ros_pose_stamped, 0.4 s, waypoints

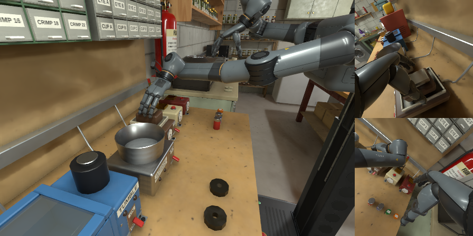R 487 -16 336, 0 0 -100, 100 0 0, 96, tips 17 -13 122, 29 106 124, 6 107 125, -18 107 121. L 769 249 135, 30 3 -95, 0 -100 -3, 92, tips 17 7 124, 29 -101 125, 6 -101 125, -17 -101 121. Camera 443 871 420, 27 -86 -43, -95 -31 1
right_pose: {position: {x: 0.4873, y: -0.0157, z: 0.3365}, orientation: {x: -0.707, y: -0.707, z: 0.000, w: 0.000}}
right_gripper: {position: 0.0960}
right_thumb: {thumb_x: 0.0168, thumb_y: -0.0127, thumb_z: 0.1219}
right_index: {index_x: 0.0291, index_y: 0.1059, index_z: 0.1235}
right_middle: {middle_x: 0.0056, middle_y: 0.1070, middle_z: 0.1246}
right_ring: {ring_x: -0.0180, ring_y: 0.1068, ring_z: 0.1211}
left_pose: {position: {x: 0.7687, y: 0.2486, z: 0.1345}, orientation: {x: -0.988, y: 0.004, z: -0.151, w: 0.017}}
left_gripper: {position: 0.0919}
left_thumb: {thumb_x: 0.0171, thumb_y: 0.0074, thumb_z: 0.1236}
left_index: {index_x: 0.0285, index_y: -0.1008, index_z: 0.1249}
left_middle: {middle_x: 0.0056, middle_y: -0.1012, middle_z: 0.1246}
left_ring: {ring_x: -0.0174, ring_y: -0.1010, ring_z: 0.1210}

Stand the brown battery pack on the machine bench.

right_pose: {position: {x: 0.4869, y: -0.0153, z: 0.3366}, orientation: {x: -0.707, y: -0.707, z: 0.000, w: 0.000}}
left_pose: {position: {x: 0.7692, y: 0.2484, z: 0.1091}, orientation: {x: -0.988, y: 0.004, z: -0.152, w: 0.017}}
left_gripper: {position: 0.0922}
left_thumb: {thumb_x: 0.0170, thumb_y: 0.0075, thumb_z: 0.1238}
left_index: {index_x: 0.0289, index_y: -0.1007, index_z: 0.1249}
left_middle: {middle_x: 0.0056, middle_y: -0.1007, middle_z: 0.1246}
left_ring: {ring_x: -0.0179, ring_y: -0.1006, ring_z: 0.1211}
